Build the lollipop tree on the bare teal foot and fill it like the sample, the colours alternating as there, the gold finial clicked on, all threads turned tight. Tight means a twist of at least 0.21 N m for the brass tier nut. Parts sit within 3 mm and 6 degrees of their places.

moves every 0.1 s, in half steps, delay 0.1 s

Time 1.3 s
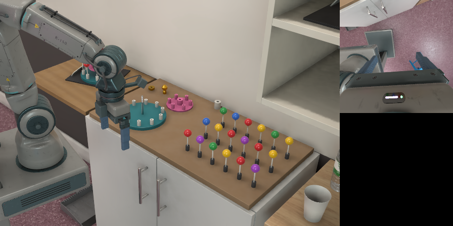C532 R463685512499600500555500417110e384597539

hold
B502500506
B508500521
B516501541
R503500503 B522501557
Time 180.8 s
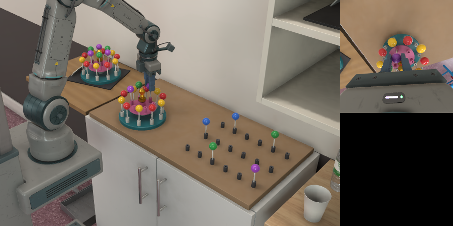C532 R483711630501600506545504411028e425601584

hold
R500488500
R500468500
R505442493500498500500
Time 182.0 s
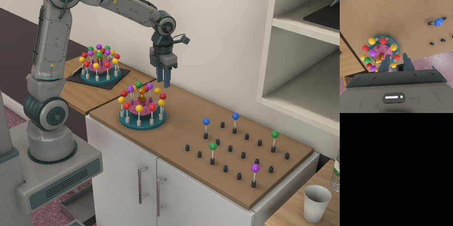C532 R498696608501600504555503416036e425599576

R568526403496490500500
R566526402496490500500
R566526402498488499500
R567526400498488499500
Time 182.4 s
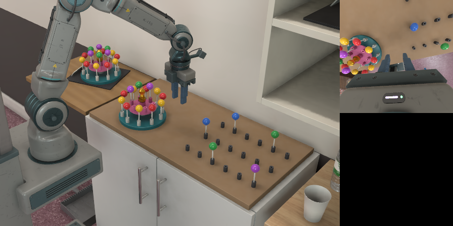C532 R512701589500600502561502421036e435602576

R567526400498488499500
R566526402496488498500
R566528402496490498500
R561534409498490499500e567538485
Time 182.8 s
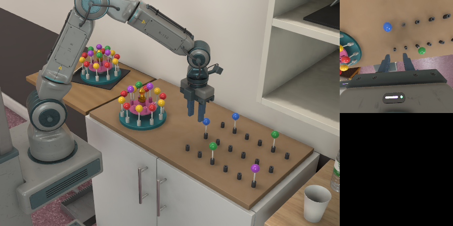C532 R525707569500600502568501426036e447607573

R556542420498490499500
R541548441498492499500
R522550468498496499500
R507548490
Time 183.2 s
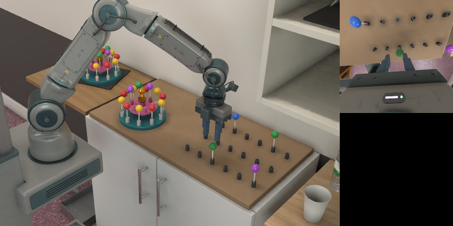C532 R536715553500600500572501431036e460615570

R500540500
R499526502
R500512500
hold
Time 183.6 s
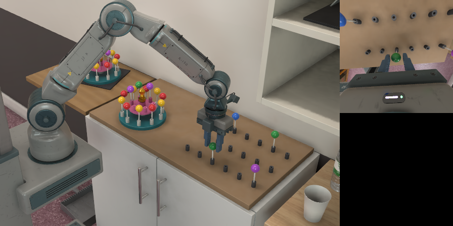C532 R537723551500600500573500431036e464618570

hold
hold
R499500502500500500486
hold
hold
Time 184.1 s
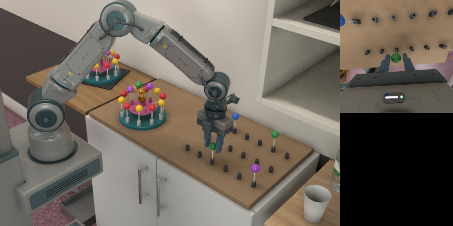C532 R537723551500600500573500431026e465618570

hold
R500490500500500500495
R500474500
R496452505
R491434511500498500500
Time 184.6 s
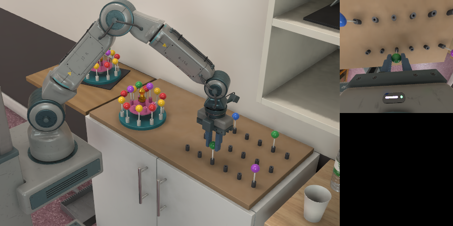C532 R537721551500600500573500431026e464617570

R478430532
R461438555502498501500
R444454578502498501500
R436466588501496503500
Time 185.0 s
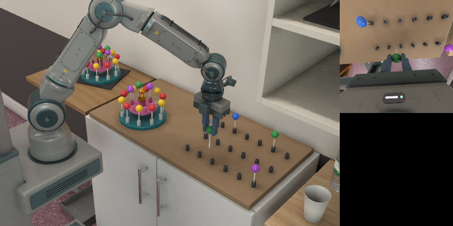C532 R531707559500600501573500432026e451609572

R434474591
R434478591501496503500
R434478591
R434478591502496501500
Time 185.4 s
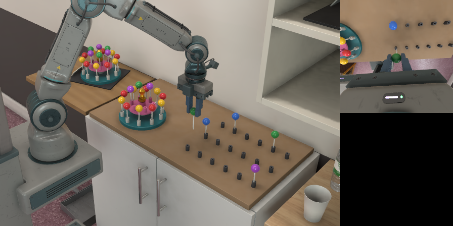C532 R520703575499600501575501434026e442604574

R434478591
R434478591502496501500
R434478593501496503500
R434478591
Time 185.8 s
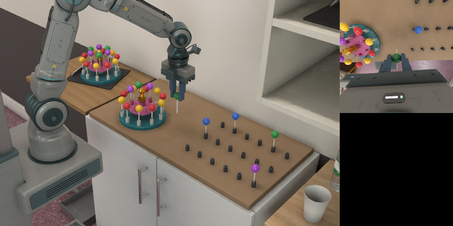C532 R507698593499600501576501436026e430600575

R436480592501498503500
R436484588502496501500
R443498578
R456514562502498501500
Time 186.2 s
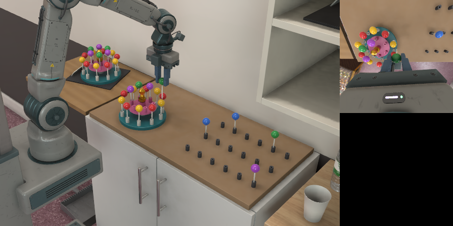C532 R494694612498600501578502437026e423599575

R474526539
R490530518
R497522503
R499512497
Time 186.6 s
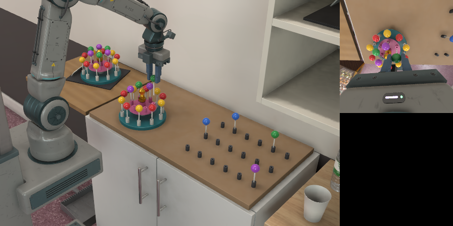C532 R487698621498600502578503438026e423599577

hold
hold
hold
hold
R501506498
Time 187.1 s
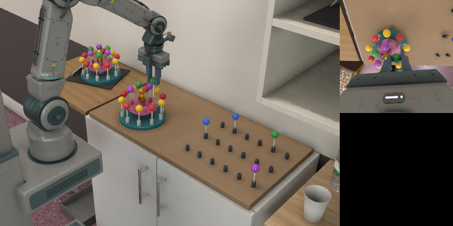C532 R487700620498600502578503438026e423599578

R499514497498500499500
R497522497
R498524499
R498524499501500498500
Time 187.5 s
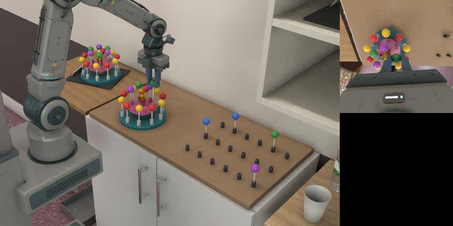C532 R487703620498600501578502438026e424599578

R500524500
R499526497503500497500
R499528497505500498500
R499522497505500498500
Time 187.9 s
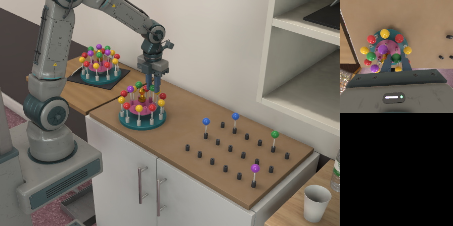C532 R487708620500600503578502438026e425600580

R499516497
hold
hold
hold
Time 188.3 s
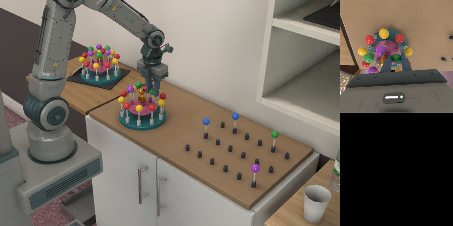C532 R487711619500600505578503438026e426600580

R500500500500500500510
hold
hold
hold
R500490500
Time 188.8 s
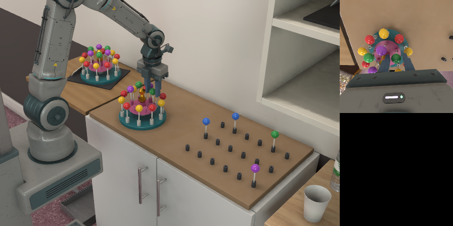C532 R487711619500600505578503438036e426600580

R500472500
R504446495501502498500
R512422488502508496500
R527422468502514494500
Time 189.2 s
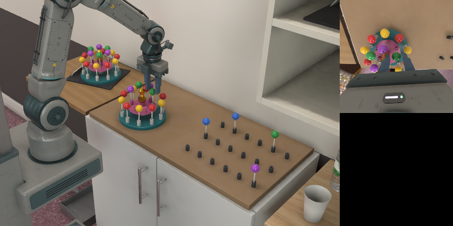C532 R487704619501600505578502437036e422598576

R548440444502518494500
R563472425503518493500
R572496414503520493500
R574512410503520493500
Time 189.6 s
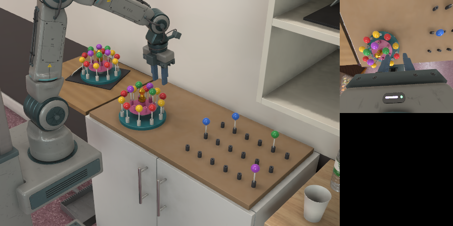C532 R495693610505600507571501429036e420598572

R576518411503520493500
R577520411501518492500
R576520411501518492500
R575520412503520493500
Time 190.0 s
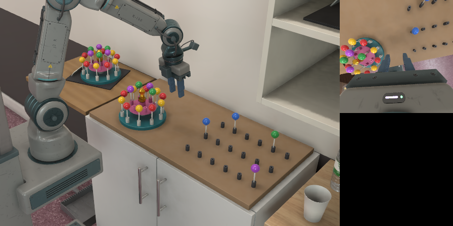C532 R510696592511599508561499421036e426599572

R576518411503520493500
R574518410503520493500
R574518410503518493500
R573520412503518493500
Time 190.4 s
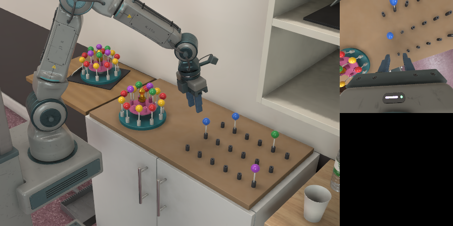C532 R525700574517598508549499413036e437602572

R575520412501520492500
R575520412501520492500
R574518410504520491500e564534484
R574518410504518491500
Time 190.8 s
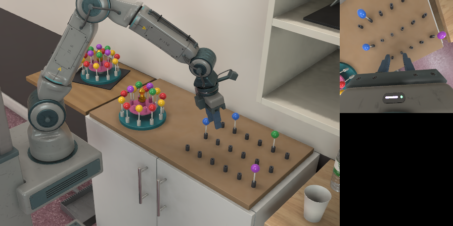C532 R540704556522597507537498407036e450608569

R574518410503518493500
R573520412503520493500
R573522412503520493500
R568528418501518492500
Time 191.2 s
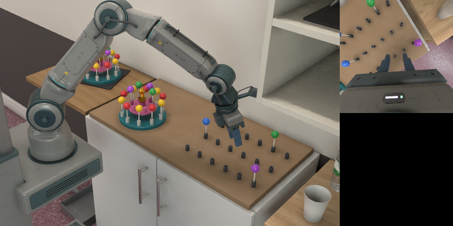C532 R555708538528596506524499403036e463616563

R559536430501516492500
R540544452502514494500
R521548476502508496500
R507544494
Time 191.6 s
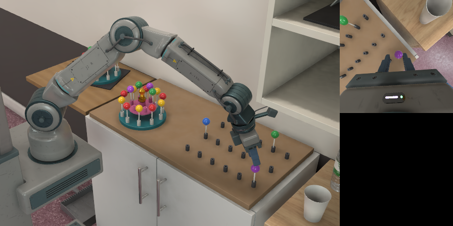C532 R567716523533594504512500401036e475628556

R500536500
R498524499
R500512500
hold
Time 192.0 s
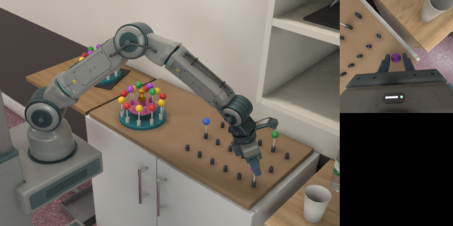C532 R568723523533594504512500401036e476629555

hold
hold
R500500500500500500486
hold
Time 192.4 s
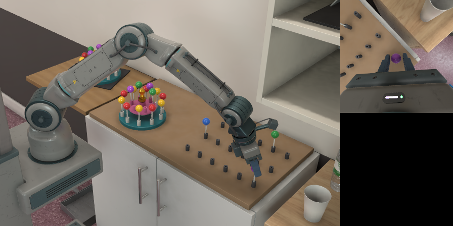C532 R568723523534594504512500401031e477630555

hold
hold
R499490502
R499474502500500500496
R496454505501498498500
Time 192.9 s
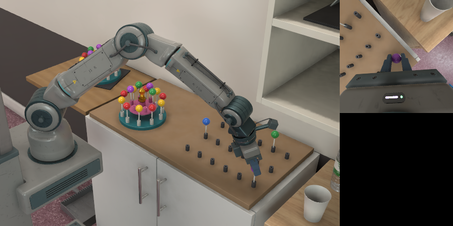C532 R568723523533594504512500401026e476629555

R488446512500494500500
R469446532500488500500
R448454556500482500500
R428464576502478501500
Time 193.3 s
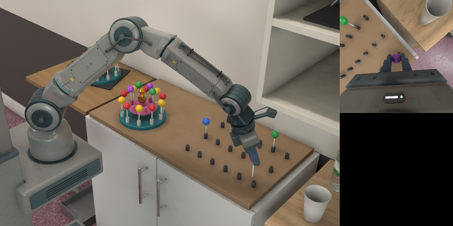C532 R565713526534594505516500401026e471624557

R420474583501476503500
R420482585501474503500
R420482585501474503500
R418482584501474503500
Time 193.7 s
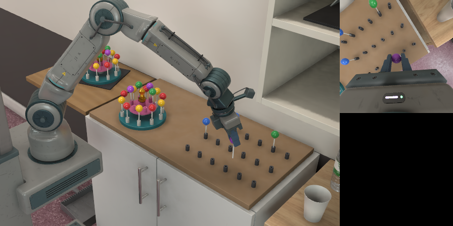C532 R548707544532594512534501406026e454610562

R419482587499474502500
R420482585500476500500
R418482584502476501500
R418482584501474503500
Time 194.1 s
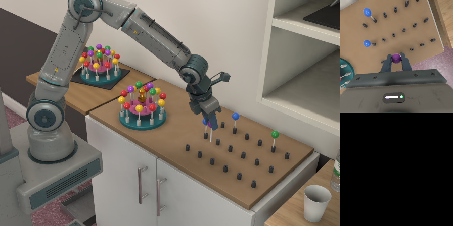C532 R534704559529594517548501412026e442604564

R418482584501474503500
R417482586501474503500
R418480584501476503500
R420480585501474503500
